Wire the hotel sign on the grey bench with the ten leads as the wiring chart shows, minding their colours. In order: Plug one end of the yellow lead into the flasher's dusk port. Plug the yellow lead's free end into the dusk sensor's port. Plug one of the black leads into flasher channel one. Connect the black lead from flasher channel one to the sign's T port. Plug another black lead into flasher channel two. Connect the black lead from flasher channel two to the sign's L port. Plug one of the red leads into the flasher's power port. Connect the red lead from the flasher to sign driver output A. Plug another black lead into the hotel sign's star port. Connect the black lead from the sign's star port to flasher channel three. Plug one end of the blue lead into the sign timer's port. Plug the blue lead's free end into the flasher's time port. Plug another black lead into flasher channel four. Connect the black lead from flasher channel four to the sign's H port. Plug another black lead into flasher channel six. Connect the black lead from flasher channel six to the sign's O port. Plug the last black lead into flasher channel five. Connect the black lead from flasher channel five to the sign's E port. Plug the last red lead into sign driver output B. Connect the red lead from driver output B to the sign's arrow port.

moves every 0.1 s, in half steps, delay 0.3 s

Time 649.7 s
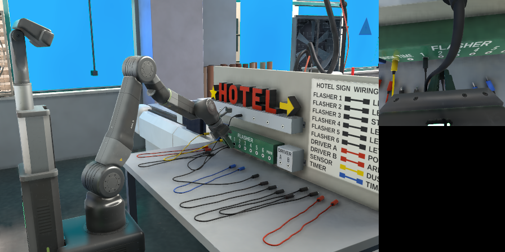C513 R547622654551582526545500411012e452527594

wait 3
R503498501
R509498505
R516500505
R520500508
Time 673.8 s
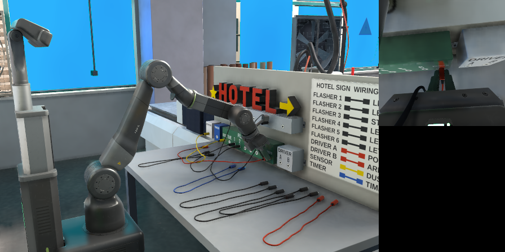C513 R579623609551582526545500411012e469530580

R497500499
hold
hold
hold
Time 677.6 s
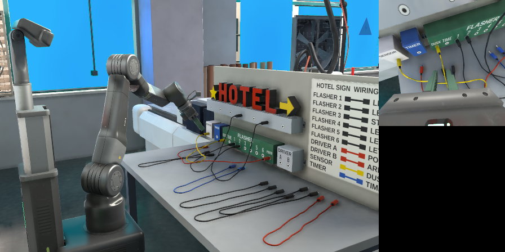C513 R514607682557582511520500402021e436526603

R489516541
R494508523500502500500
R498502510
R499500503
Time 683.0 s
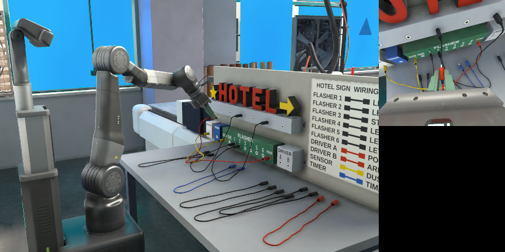C513 R527586644554582517528501404012e430517575

R542502404500494500500
R540504405500494500500
R537508404500496500500
R533512404498496501500
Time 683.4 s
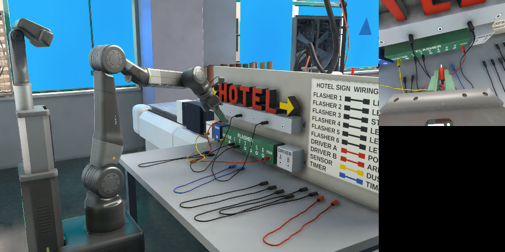C513 R537586623554582519532501405012e428516568

R532516406497494499500
R534522414499494498500
R541532429500496500500
R550544447498496501500
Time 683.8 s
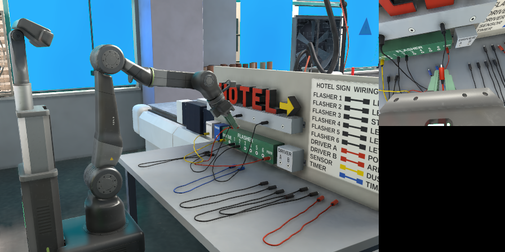C513 R545588601552582521536501407012e428516565

R558556469498494501500
R564564484500494500500
R567568496500496500500
R565570501499496498500
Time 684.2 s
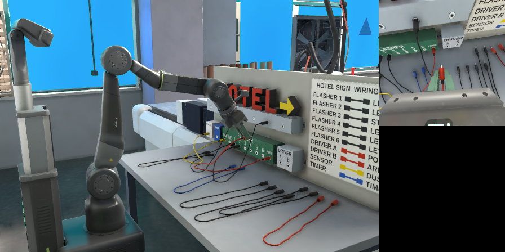C513 R556596587551583523540500408012e436517565

R556566506499496498500
R549558509
R538544510
R528534511
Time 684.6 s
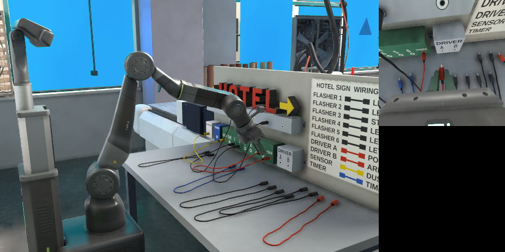C513 R571612586550583525544500410012e455522568

R515520508
R507512505
hold
R500500500500498500500
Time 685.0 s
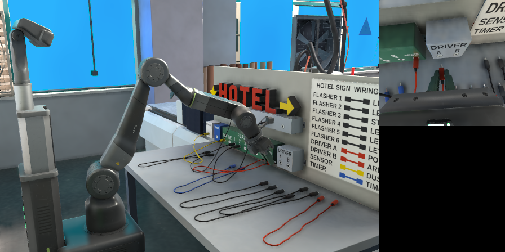C513 R579622589550583525544500410012e467528571

hold
R498500501
hold
hold
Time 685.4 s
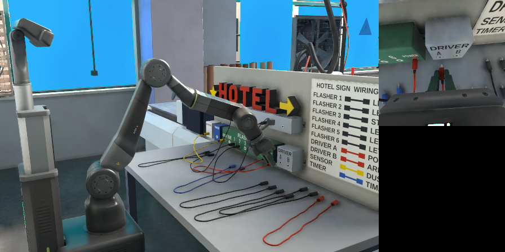C513 R580623589550583525545500411012e469529572

hold
hold
R496498502
hold
R496498502
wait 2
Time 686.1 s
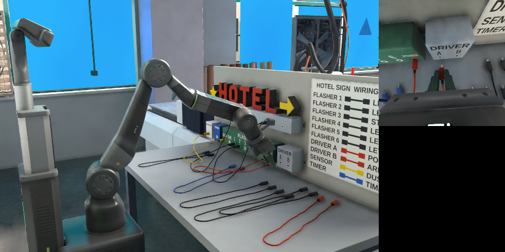C513 R580623589550583525545500411012e469529572

hold
R504498503
R509498505
R515498508
R519498511501500497500
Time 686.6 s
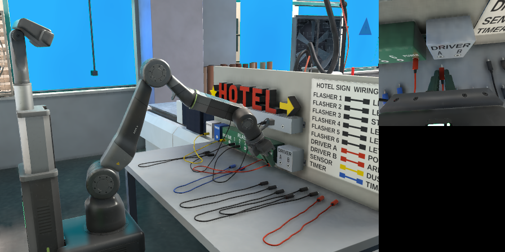C513 R579623590550583525545500411012e469529572

R520498513
R519498511501500497500
R521498510
R521498510501500497500
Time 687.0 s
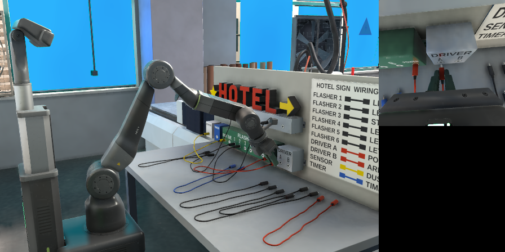C513 R583623592551582526545500411012e471530573

R523498511
R521498510
hold
hold
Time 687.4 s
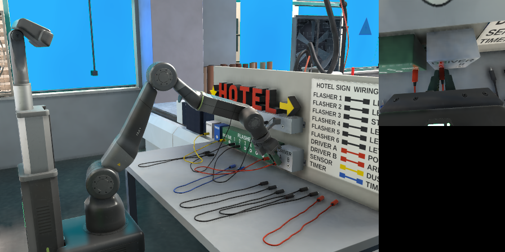C513 R586623593550582526545500411012e474532574

R508498503502500495500
R497498499501500497510
R495498498501500497509
hold
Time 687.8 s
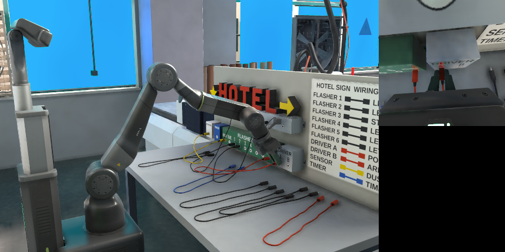C513 R586623593550583525545500411012e475533574

hold
hold
hold
hold
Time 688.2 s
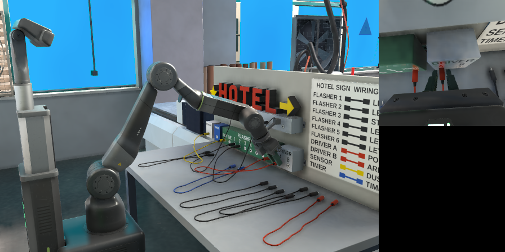C513 R586623593551582525545500411021e474532574

hold
R492490497
R483482493
R470470488
R457460485
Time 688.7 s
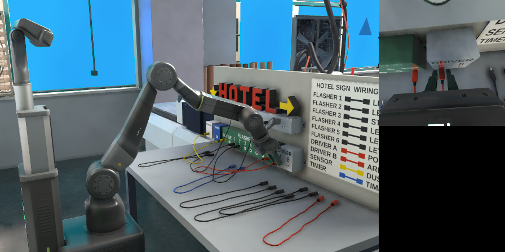C513 R586623593551582526545500411021e474532574

R441448484
R431440487
R425434492
R421434499500498500500
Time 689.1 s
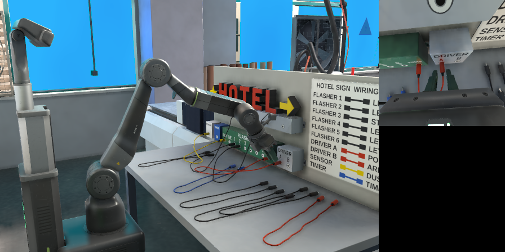C513 R580617591551582526545500411021e467528572

R422440509
R426452521
R432468538
R438482555501498502500
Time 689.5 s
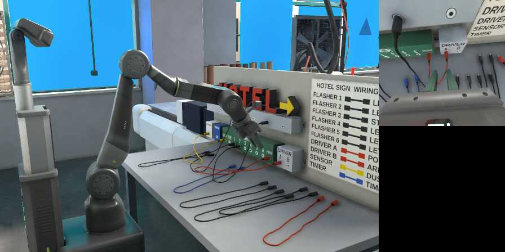C513 R564603589551582526545500411021e448520568

R441494571
R442504582500498500500
R442510586
R445512587
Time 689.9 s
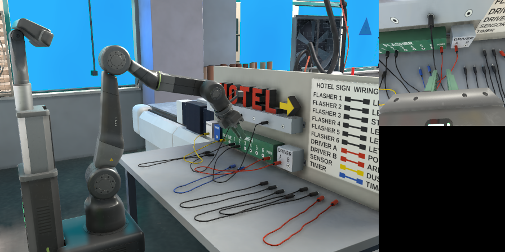C513 R549596597551582526546500411021e433517566

R445510587
R444510585
R444510585502498499500
R445512587
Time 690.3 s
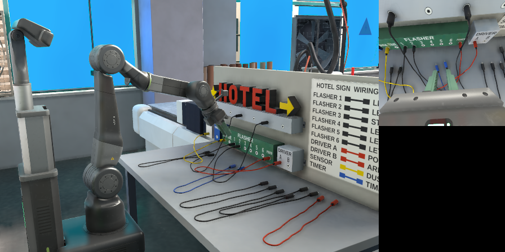C513 R537598616551582526546500411021e428516566

R447512586501498502500
R451516586
R458522587
R465528588502498499500
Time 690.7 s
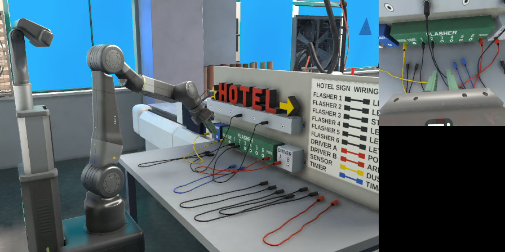C513 R524600635551582527547500412021e427516569

R474536588
R481540583500498500500
R484538572
R487532560
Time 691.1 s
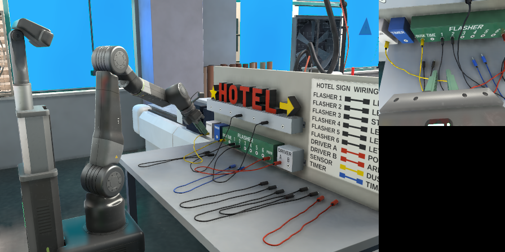C513 R515605655551582527548500412021e429517577

R490522538503498501500
R494512521
R497504508
hold
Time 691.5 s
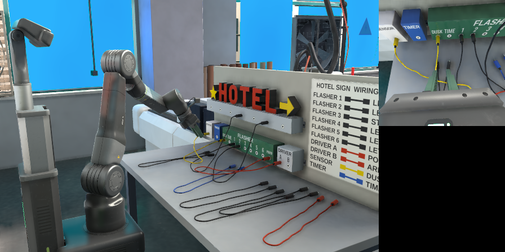C513 R511613671551582527548499412021e434521591

R499498498
R499498498
hold
hold
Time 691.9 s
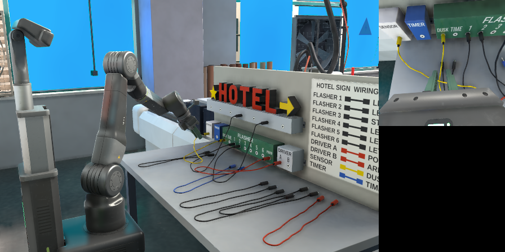C513 R510615675550582528549500413021e434522593

hold
hold
R500500496
hold
R501498497
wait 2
R505510491
R513524485
R522540480500498500500
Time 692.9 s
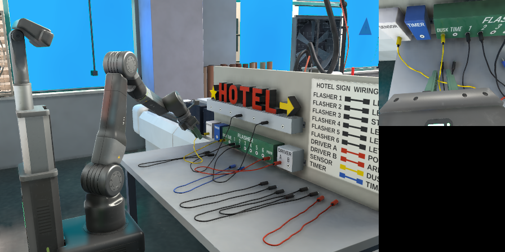C513 R510615674550582528549500413021e435522593

R527550482
R528550493
R527544505
R516532514
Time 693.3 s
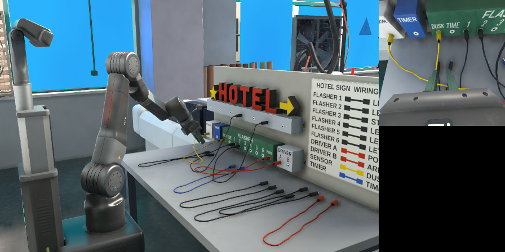C513 R514622671550582529549500413021e437523595

R505522520
R495510522
R493506521
R497508517
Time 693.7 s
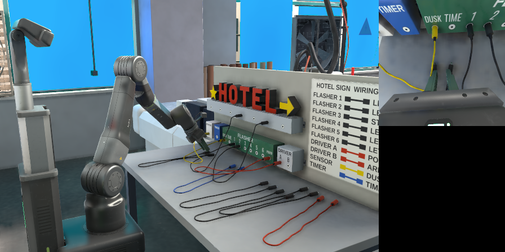C513 R519631674550582529550500413021e442527601

R503516512
R508516507
R509510505
R504506500
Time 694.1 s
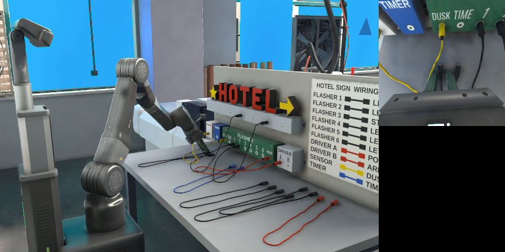C513 R518634678550582528549500413021e444529605

hold
hold
R499496498499500498479
hold
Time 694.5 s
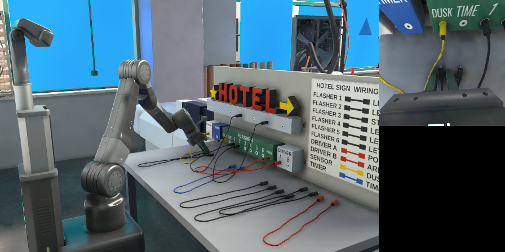C513 R520636679550582528550500413021e445531608

hold
hold
hold
hold
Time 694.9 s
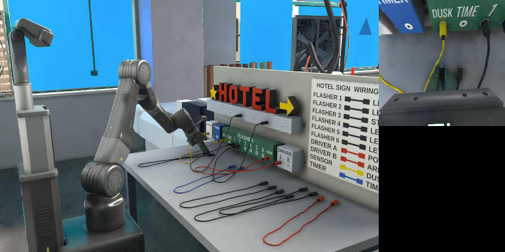C513 R520636679550582528549499413013e445531608

R496490495
R490478494
R484458490
R479442488
R475426490
R476416501
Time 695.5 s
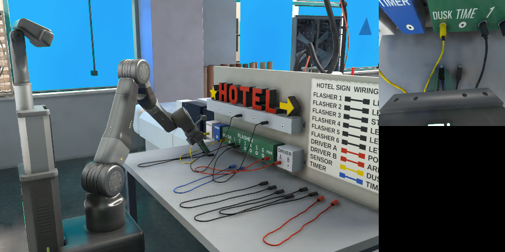C513 R519634679550582528550499413012e444529606

R480414519
R490418538501502502500
R498424559501504502500
R502428572500504500500
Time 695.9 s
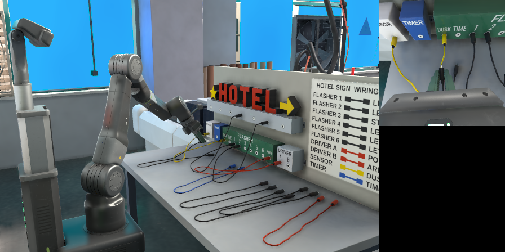C513 R514619678550582528550499413012e437524598

R503430579
R504430581502504499500
R508436576502504499500
R512446570
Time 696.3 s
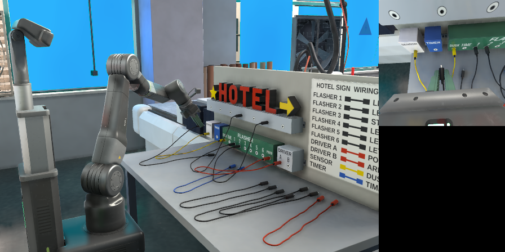C513 R513602690550582527548500412012e436525601

R514460556502502499500
R515474539
R513486522
R511496508
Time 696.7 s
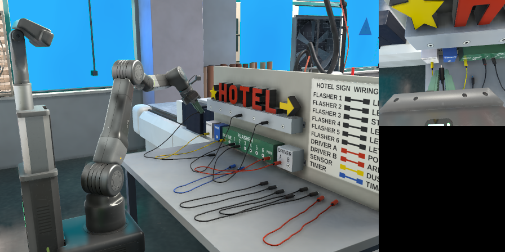C513 R514588708551582526546500411012e439532613

R505500502
R502498499
hold
hold
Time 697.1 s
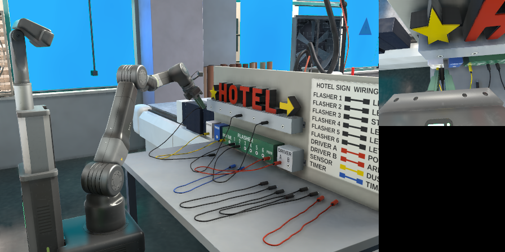C513 R517585714551582526545500411012e441536619

hold
R504498500
R511498504
R517500507500502500500
R521500507
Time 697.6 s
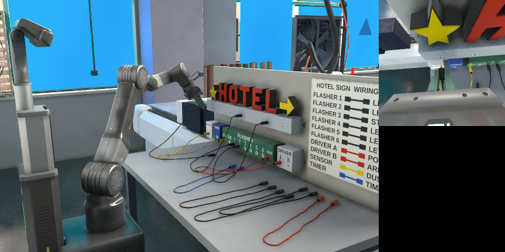C513 R518585714551582526545500411012e441536619

R521500507
R520496508
R520496508501500497500
R524498508
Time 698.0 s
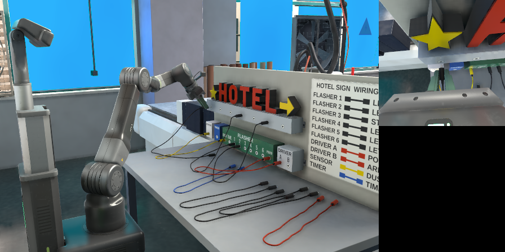C513 R521586716551582526544500410012e443539622

R522498509
R522498509
hold
hold
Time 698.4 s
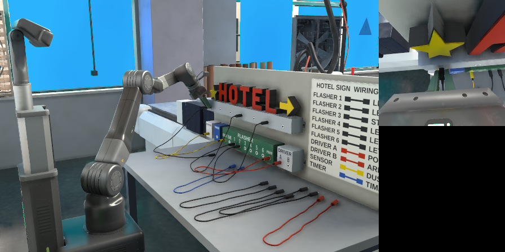C513 R524585718551582525544500410012e446542626

hold
R508498503
R498498496503500496510
R497498495502500499509
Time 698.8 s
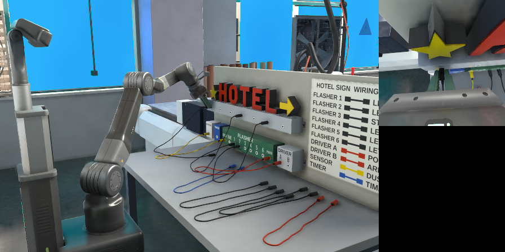C513 R525585718550583524544499410012e447544627

R497498495
hold
hold
hold
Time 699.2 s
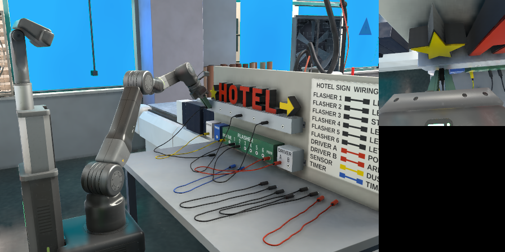C513 R525586718551582525544500410018e446542626

hold
hold
R496496497
hold
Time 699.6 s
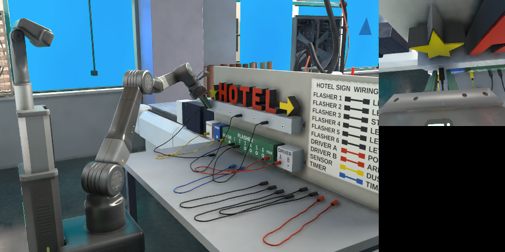C513 R524586718551582525544500410021e446542625

R498498496
hold
hold
R492490493
R483482488
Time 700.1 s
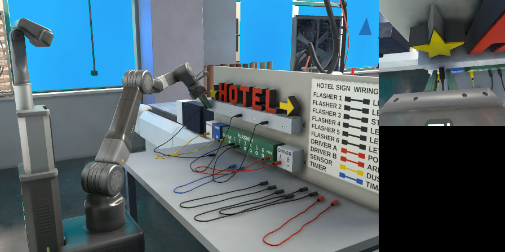C513 R524585718551582525544500410021e445542625

R472474478
R464474467
R459480449500504500500
R461494434500506500500
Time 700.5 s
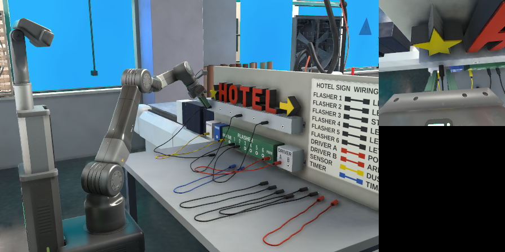C513 R522583716551582525544500410021e444540624

R473518422500506500500
R485540416500508500500
R496558415500508500500
R501568417500508500500
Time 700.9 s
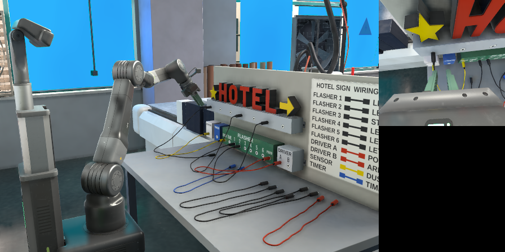C513 R514581705552582524542500409021e438531613

R507570419500510500500
R508572420500510500500
R509574422500508500500
R509574429500506500500
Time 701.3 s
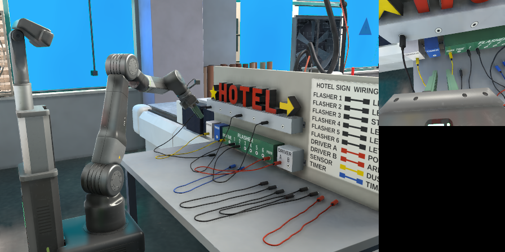C513 R513595686554582521536500407021e435524600

R512576443498506501500
R515574459498506501500
R517568476
R514556488
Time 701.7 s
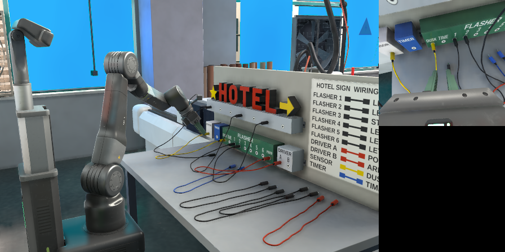C513 R515611670555582518531500405021e435522594

R510538497
R506520499
R504510498
hold
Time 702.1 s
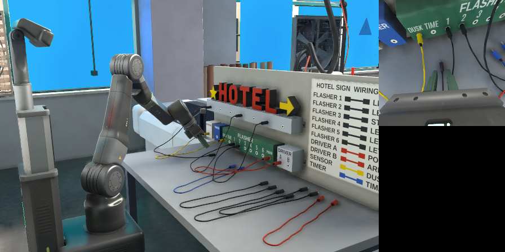C513 R519626666555582516528499404021e440525598

hold
hold
hold
hold
